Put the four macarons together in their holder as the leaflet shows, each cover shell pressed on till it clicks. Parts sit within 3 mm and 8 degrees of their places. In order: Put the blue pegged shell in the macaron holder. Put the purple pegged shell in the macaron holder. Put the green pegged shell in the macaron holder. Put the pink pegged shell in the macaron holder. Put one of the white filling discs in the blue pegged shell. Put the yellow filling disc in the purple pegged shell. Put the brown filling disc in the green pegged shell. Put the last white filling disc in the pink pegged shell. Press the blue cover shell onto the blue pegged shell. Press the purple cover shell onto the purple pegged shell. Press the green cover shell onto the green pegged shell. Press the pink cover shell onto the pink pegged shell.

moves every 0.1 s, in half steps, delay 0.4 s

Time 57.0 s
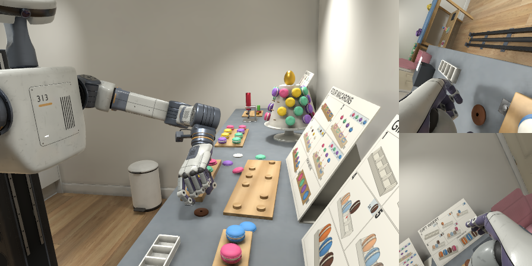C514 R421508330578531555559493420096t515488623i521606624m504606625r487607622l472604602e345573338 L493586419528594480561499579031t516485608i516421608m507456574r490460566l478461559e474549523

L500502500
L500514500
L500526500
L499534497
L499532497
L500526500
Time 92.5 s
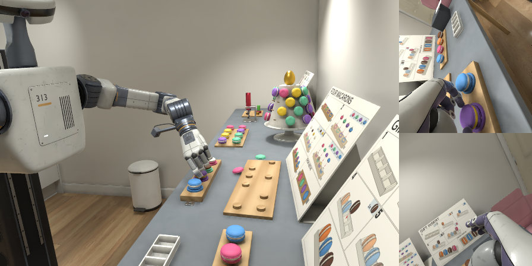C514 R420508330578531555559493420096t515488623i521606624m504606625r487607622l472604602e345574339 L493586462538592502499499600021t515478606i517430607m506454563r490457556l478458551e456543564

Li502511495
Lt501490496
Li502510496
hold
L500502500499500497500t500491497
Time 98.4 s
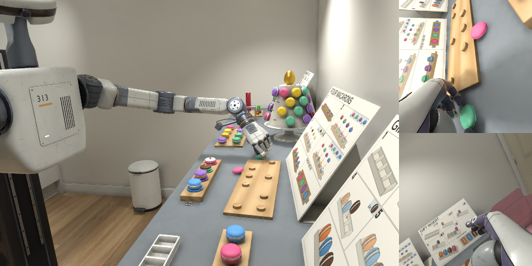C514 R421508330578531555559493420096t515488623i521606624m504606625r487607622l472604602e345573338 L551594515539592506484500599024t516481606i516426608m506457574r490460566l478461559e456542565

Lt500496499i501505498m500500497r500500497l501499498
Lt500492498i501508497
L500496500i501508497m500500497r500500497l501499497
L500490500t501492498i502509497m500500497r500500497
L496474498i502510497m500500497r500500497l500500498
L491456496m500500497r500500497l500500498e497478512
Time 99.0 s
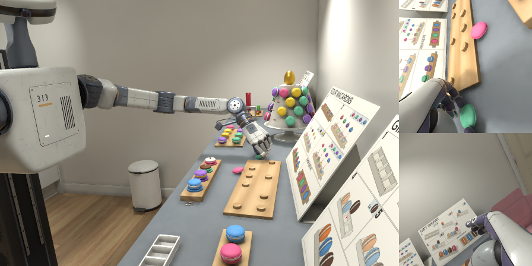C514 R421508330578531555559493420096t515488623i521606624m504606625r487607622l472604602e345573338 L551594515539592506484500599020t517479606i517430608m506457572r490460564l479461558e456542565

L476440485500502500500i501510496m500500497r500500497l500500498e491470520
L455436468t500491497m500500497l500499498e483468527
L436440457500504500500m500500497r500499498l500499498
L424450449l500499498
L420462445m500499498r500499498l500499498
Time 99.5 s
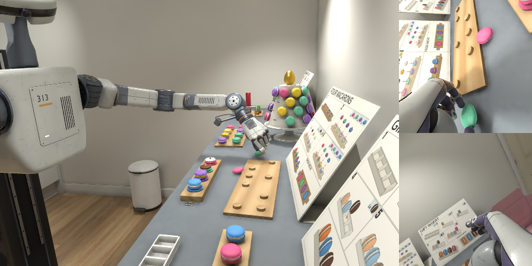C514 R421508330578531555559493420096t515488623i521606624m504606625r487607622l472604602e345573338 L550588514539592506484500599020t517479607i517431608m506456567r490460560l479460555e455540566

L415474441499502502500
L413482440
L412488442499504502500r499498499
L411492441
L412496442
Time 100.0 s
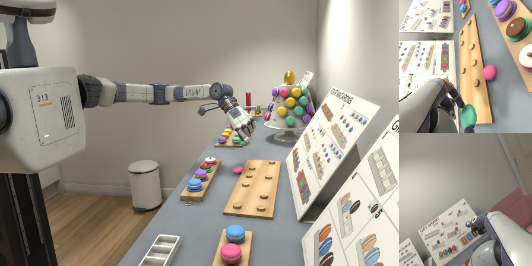C514 R421508330578531555559493420096t515488623i521606624m504606625r487607622l472604602e345573338 L535577504539592506486500599020t517479607i517431608m506456564r490459557l478459552e450534573

L415502441500502500500
L420506445500504500500
L430512452e504500497
L444516463
L467514476499502502500
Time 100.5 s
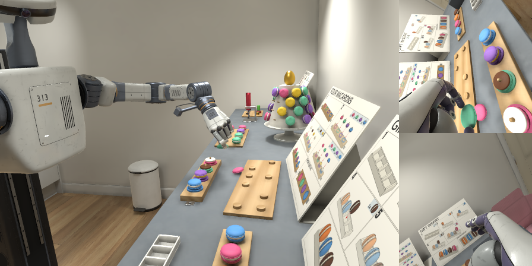C514 R421508330578531555559493420096t515488623i521606624m504606625r487607622l472604602e345573338 L512573488539592505488500599020t516479607i517431608m506455563r490457556l478458551e446532577

L484508488
hold
hold
hold
L502512501
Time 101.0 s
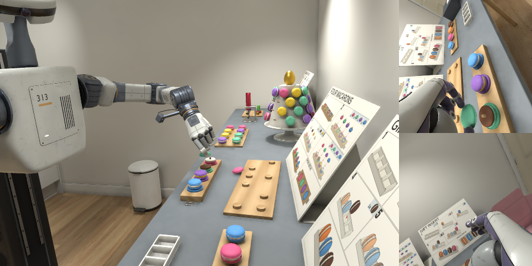C514 R421508330578531555559493420096t515488623i521606624m504606625r487607622l472604602e345573339 L498576479539592504490500599020t516479607i517431608m506455563r490457556l478458551e446533576

L502524501
L499534502501500498500
L499532502
L500526500
L502518501
L502514501
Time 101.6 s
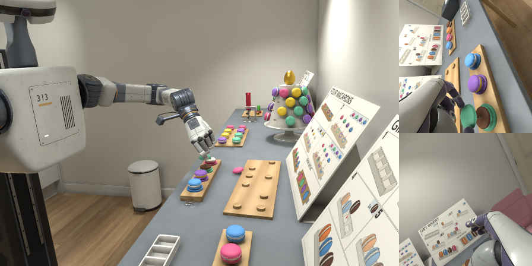C514 R421508330578531555559493420096t515488623i521606624m504606625r487607622l472604602e345573339 L498579479539592504490500600020t516479607i517431608m506455563r490457556l478458551e446534576

L500514500
hold
hold
L500504500
hold
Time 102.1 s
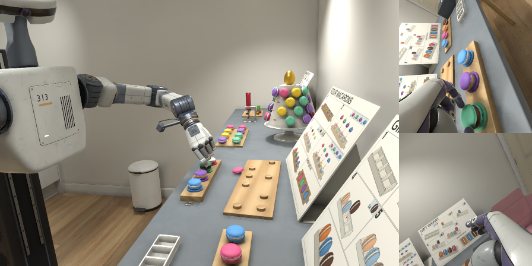C514 R421508330578531555559493420096t515488623i521606624m504606625r487607622l472604602e345573339 L498585479540592504490500600020t516479607i517431608m506455563r490457556l478458551e446535576

hold
L500508500t502486494i503514494r500500501
L500512500t503481492i504519491
L500516500t503480492
L500520500i503520490
L499524502r500500499
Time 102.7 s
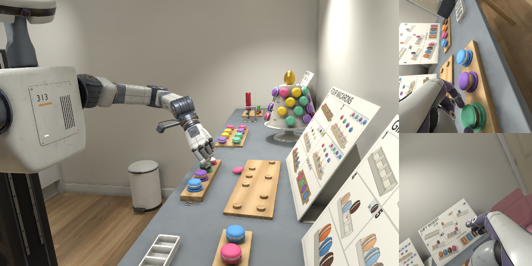C514 R421508330578531555559493420096t515488623i521606624m504606625r487607622l472604602e345573339 L498585479540592504490500600020t516478607i517431608m506455563r490457556l478458551e446536576

L499526502
L502526501
hold
L502524501503500504500
hold
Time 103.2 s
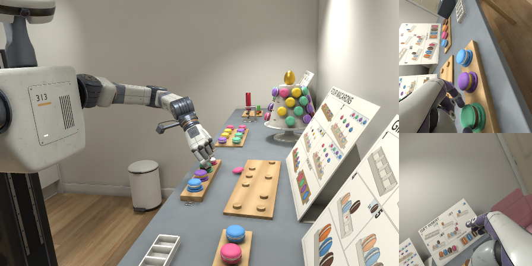C514 R420508330578531555559493420096t515488623i521606624m504606625r487607622l472604602e345573339 L498586479540591503490501600020t514478607i517430608m506455563r490457556l478458551e446536576

hold
L501512503t504483495i503517493
L501500503t504486496i503515494
L501494503t503487496i502514494
L499488502t503488496i502512495
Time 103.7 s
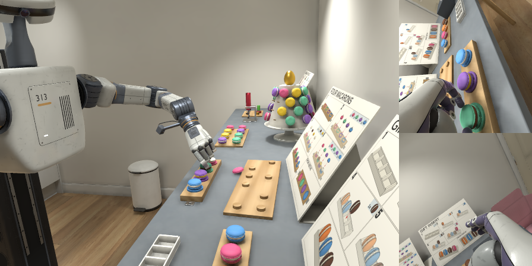C514 R420508330578531555559493420096t515488623i521606624m504606625r487607622l472604602e345574339 L498586479540591504490500600020t514478606i517430607m506455563r490457556l478458551e446536576

L500488500t502489496
Li502511496
Lt501490496
Lt500490496i502510496
Lt500491496
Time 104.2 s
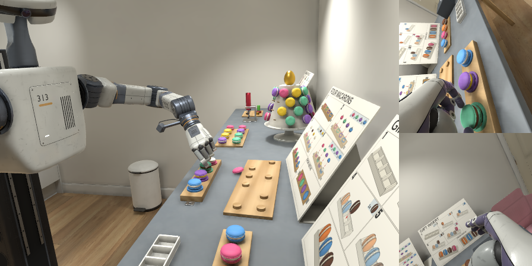C514 R421508330578531555559493420096t515488623i521606624m504606625r487607622l472604602e345573338 L498584479539592504490500600020t516479607i517431608m506455563r490457556l478458551e446536576

hold
L498504499501500498500
L498508499
L498510499499500497500t500492497
L499508502t500495497i501507497m500499499r500499500
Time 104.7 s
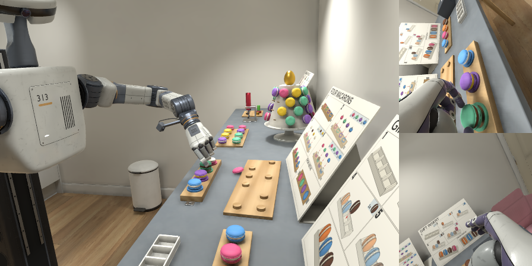C514 R421508330578531555559493420096t515488623i521606624m504606625r487607622l472604602e345573339 L498584479539592504490499600020t516478607i517430608m506455563r490457556l478458551e446536576

Lt500497498i501505498
Lm500500501r500500501
Ll500500501
Lt499497498
hold
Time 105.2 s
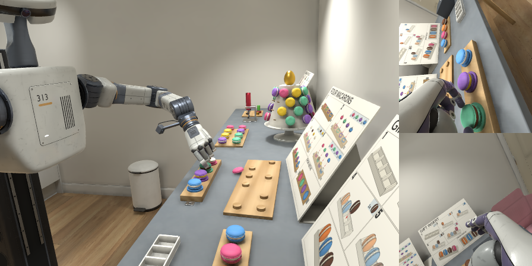C514 R421508330578531555559493420096t515488623i521606624m504606625r487607622l472604602e345573339 L498585479541591504490500600020t516478607i517430608m506455563r490457556l478458551e445536576

L500500500t500499499i500502499
L500498500t501501500i500499500l500500499
Lt500503500i500498500
Lt500503500i500497500
Lt500501500m500501503r500500502l501501502
Lm500501506
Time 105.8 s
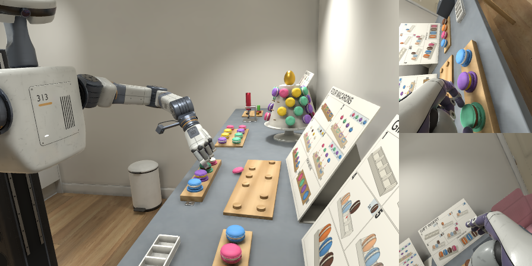C514 R421508330578531555559493420096t515488623i521606624m504606625r487607622l472604602e345573339 L498585479541591504490500600020t515478607i517430608m506455564r490457557l478458552e445536576

Lm500500506r500503504l501502506
L502496501t500505501i499494500m500500506r500501503l500501504
L503486499m500500505
L511476501500502500500i499496500r500500502l500500502
L531474504498508499500
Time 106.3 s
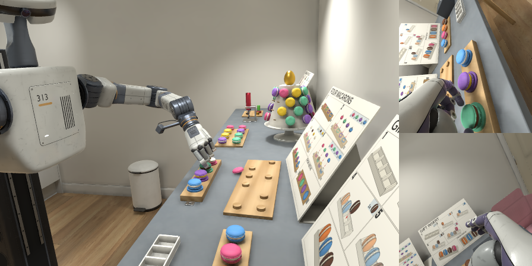C514 R421508330578531555559493420096t515488623i521606624m504606625r487607622l472604602e345573339 L498585479541591504490500600024t516480607i517427608m506456567r490457558l478459553e445536576

L554480507498514499500r500500502
L573492510496518498500r500500502l501500501
L579502510495520497500r500500502
L581512511495520497500l500500501
L575518510495518497500r500501501l500501501
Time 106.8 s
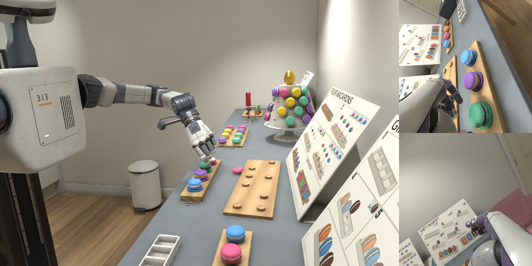C514 R421508330578531555559493420096t515488623i521606624m504606625r487607622l472604602e345573339 L500581479541591503492500600031t516485608i516421608m506456574r490459563l478460558e446535576

L562524509496518498500r500501501
L546524506497516496500
L523514502e509504491
hold
hold
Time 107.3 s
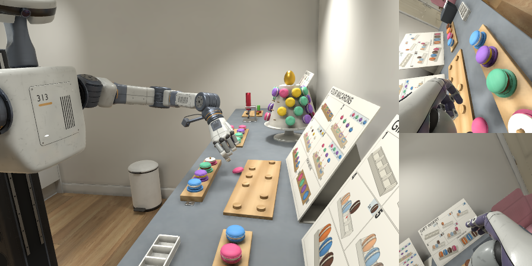C514 R421508330578531555559493420096t515488623i521606624m504606625r487607622l472604602e345573339 L518582481542591493508504600031t516485608i516421608m506456574r490459565l478461559e451537571

L499500502500500500500
hold
hold
L501514498503500504500
L501526498504500506500
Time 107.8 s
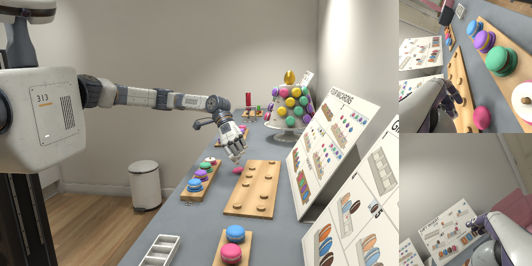C514 R421508330578531555559493420096t515488623i521606624m504606625r487607622l472604602e345573338 L524585482543590489515505599031t516485608i516421608m506456574r490460566l479461560e453539568

L501534498504502506500
L501532498
L500526500501500503500
L500518500
L500510500
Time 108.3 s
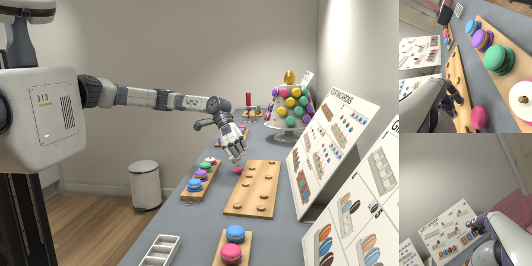C514 R421508330578531555559493420096t515488623i521606624m504606625r487607622l472604602e345573338 L525587482541591490515504599031t516485608i516421608m506456574r490460566l479461560e454539568

hold
hold
hold
L498498499t501495499i501505500
hold
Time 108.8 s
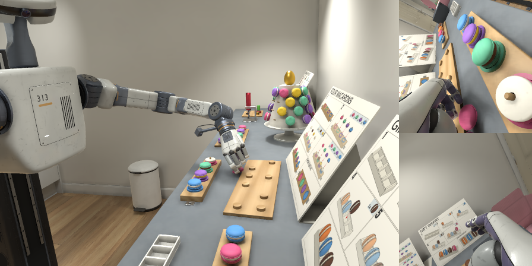C514 R421508330578531555559493420096t515488623i521606624m504606625r487607622l472604602e345573338 L525593482539592491515504599031t516485608i516421608m506456574r490460566l479461560e455542566

L500498500
Lt500496500i500505500
Lt500497500i500505500
Lt500497500i500505500
Li501505500
Lt500502499i500502499
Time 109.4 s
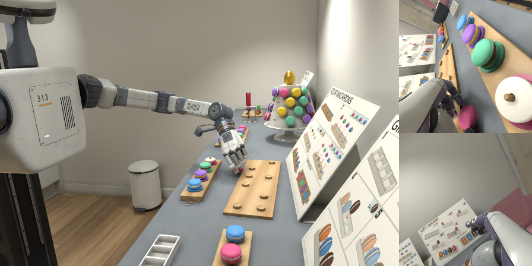C514 R421508330578531555559493420096t515488623i521606624m504606625r487607622l472604602e345573338 L524593482539592491515504599024t517480607i517426608m506456574r490460566l479461560e455542566

Lt500498498i501505497m500500498r500500499l500499498
Lt500493498i501507497m500500497r500500497l501500497
Lt500492498i501508497m500500497l501499497
Lt501491497i502510496m500500497r500500497l501499497
Lm500500497r500500497
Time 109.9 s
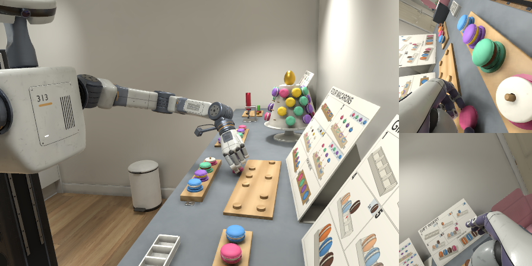C514 R421508330578531555559493420096t515488623i521606624m504606625r487607622l472604602e345573338 L524593482539592491515504599021t516480607i517431608m506456574r490460566l479461560e455542566

L500498500m500500497r500500497l500500498
L500492500m500500497r500500497l500500498
L500482500
L496464503503500504500m500500497r500499497l500499498
L490448507503500508500
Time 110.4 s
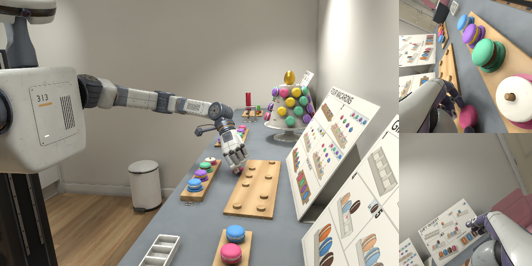C514 R421508330578531555559493420096t515488623i521606624m504606625r487607622l472604602e345573338 L524593482539592491515504599020t517478607i517431608m506456569r490460561l479460555e455541566

L477440516503500512500m500500497l500499498
L462442524502502514500m500499498r499499499
L449452534504502515500
L441462537505502513500e467472538
L435476540503500512500i501510496r500498499e462472540
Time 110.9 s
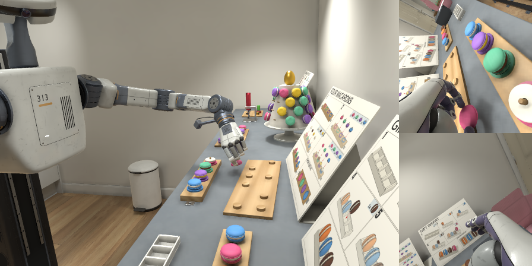C514 R421508330578531555559493420096t515488623i521606624m504606625r487607622l472604602e345573338 L524587482537593492515503599020t517478607i517431608m506456565r490459557l479459552e455539567

L435488540502500514500e457476540
L444500536502500514500
L459508527502502514500
L477510516502502510500
hold
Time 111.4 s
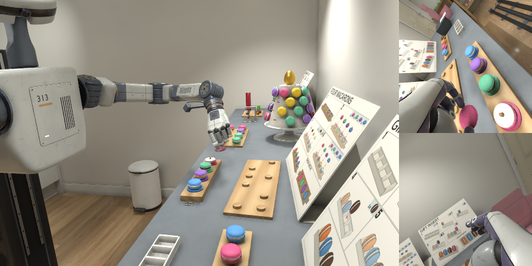C514 R421508330578531555559493420096t515488623i521606624m504606625r487607622l472604602e345574338 L509576491526597494516502599020t517478607i517431608m506455563r490458556l478459551e449533574

L499500502502500501500
hold
hold
L499512497
L499524497501500503500
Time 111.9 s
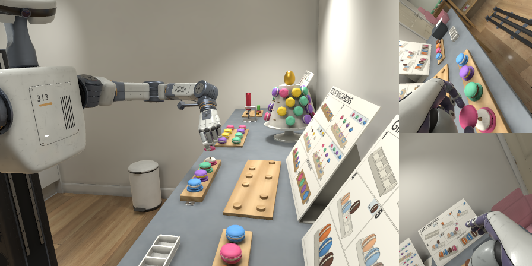C514 R421508330578531555559493420096t515488623i521606624m504606625r487607622l472604602e345573339 L502577496518598495516502599020t517478607i517431608m506455563r490457556l478459551e443531579

L499532497500500504500
L500530500
L500526500
L500520500
L501514498
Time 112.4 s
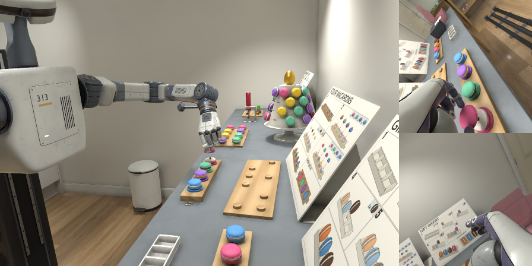C514 R421508330578531555559493420096t515488623i521606624m504606625r487607622l472604602e345573339 L502579496518598496516501599020t517478607i517431608m506455563r490457556l478459551e444531579

L500512500
L500508500
hold
hold
hold
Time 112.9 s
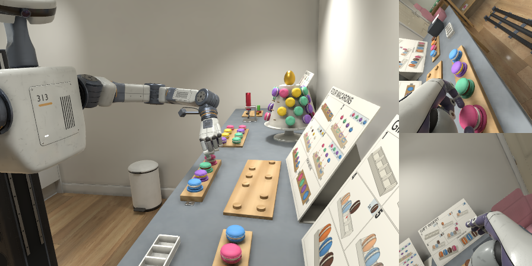C514 R421508330578531555559493420096t515488623i521606624m504606625r487607622l472604602e345573339 L502585496516599496516501599020t517478607i517431608m506455563r490457556l478459551e444533578

L500508500t500487495i503515493m500500501r500500501
L500512500t501481493i504520490
L500516500
L500520500m500500499r500500499
L500524500501500503500i503521490
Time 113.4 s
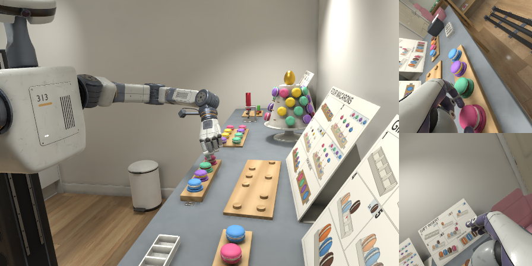C514 R421508330578531555559493420096t515488623i521606624m504606625r487607622l472604602e345573339 L502585496516599496516501599020t517478607i517431608m506455563r490457556l478459551e444533578

L499526502
hold
L500524500
hold
hold
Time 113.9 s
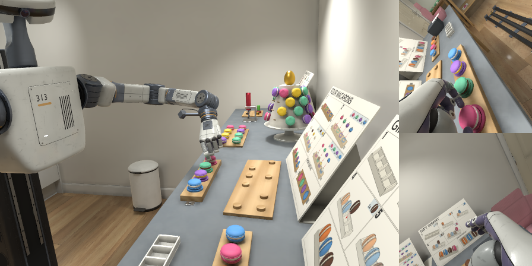C514 R420508330578531555559493420096t515488623i521606624m504606625r487607622l472604602e345573339 L502586496517598496516502599020t516478606i517430608m506455563r490457556l478459551e444533578

L499512502t502484495i503518492
L499500502t502486496i503516493
L500494500t502487496i503515494
L500488500t502488496i503513494
Lt501489496i502512495
hold
Lt501490496i501511495
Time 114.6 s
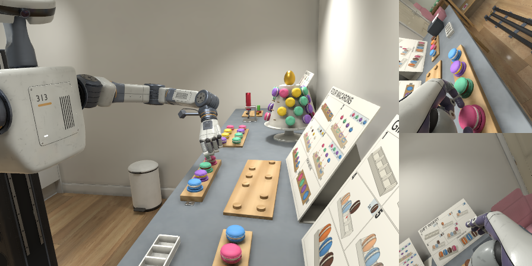C514 R421508330578531555559493420096t515488623i521606624m504606625r487607622l472604602e345574339 L502586495516599496516501599020t516478607i517431608m506455563r490457556l478459551e444533578

hold
Lt501491496
Li502511496
L499504502499500497500t500491496
L499508502500500496500i502510496
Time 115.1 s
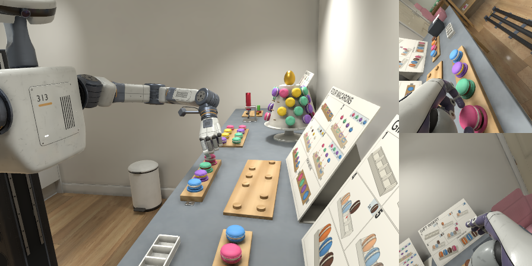C514 R421508330578531555559493420096t515488623i521606624m504606625r487607622l472604602e345573338 L502584495516599496516501599020t517478607i517431608m506455563r490457556l478459551e444533578

L499508502
L500506500
hold
hold
L500500500t500493497i501509496
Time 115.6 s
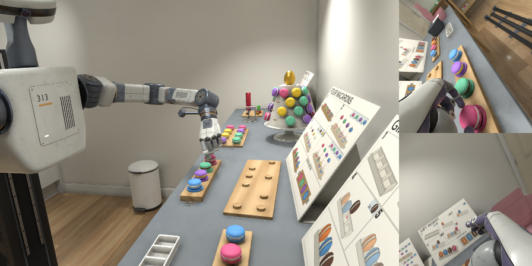C514 R421508330578531555559493420096t515488623i521606624m504606625r487607622l472604602e345573338 L502585496517598496516501599020t517478607i517431609m506455563r490457556l478459551e443533578

L500498500t500497499i501504499
Lt500501500i500499500
Lt500503500i500497500
hold
Lt500501500i499497500m500501504r500501504l500500502
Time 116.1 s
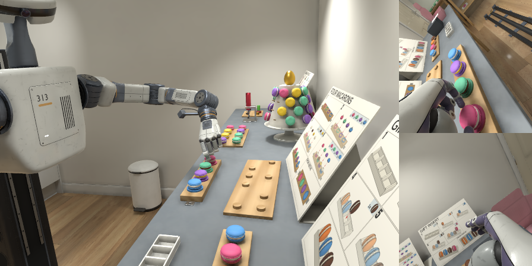C514 R421508330578531555559493420096t515488623i521606624m504606625r487607622l472604602e345573338 L502585496518598496516501599020t517478607i517430609m506455563r490457556l478459551e443533579

Li499499499m500501506l500501503
L500494500t499505501i499494500m500500506r500503504l501502506
L500484500i499494500m500500506r500501505l500501504
L499464502501498498500m500500505r500501505l500500503
L496446505501492494500t500501500m500501504r500500504l500500502
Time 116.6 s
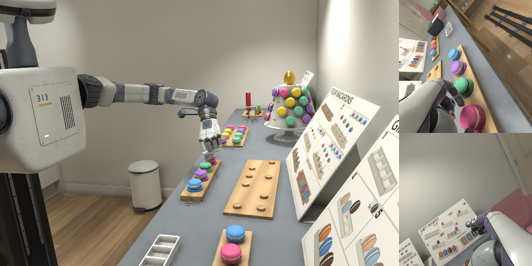C514 R421508330578531555559493420096t515488623i521606624m504606625r487607622l472604602e345573339 L502585496518598496516501599024t517480607i517427609m506455564r490458557l478459551e443533579

L491432514500488491500
L484426526500488491500l500500501
L477426536500488491500r500500501l500500501
L473430545500486491500
L470434550500486491500
